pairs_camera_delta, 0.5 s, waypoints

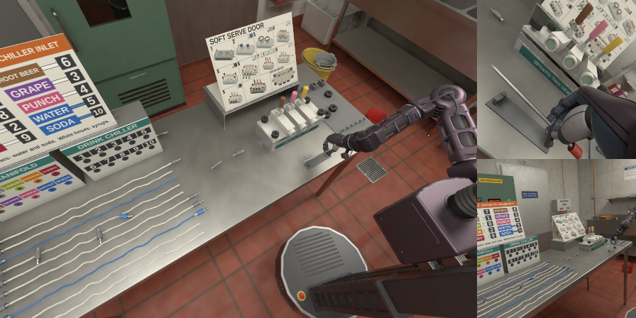R 389 -38 1001, -4 52 86, -52 -74 42, 2, tips 13 31 105, 20 46 105, 6 45 106, -8 35 51, -18 34 46. Base. Camera 1703, 4 -52 -86

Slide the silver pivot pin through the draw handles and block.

position x=+1 y=-6 z=-10 rotation rx=+0.0 ry=+0.1 rz=+0.0 grip=-2 thumb thumb_x=+0 thumb_y=+7 thumb_z=-2 index index_x=+0 index_y=-2 index_z=-1 middle middle_x=-1 middle_y=-4 middle_z=-2 little little_x=+0 little_y=+0 little_z=+0 | base forward=-1 left=+0 turn_left=+0.0
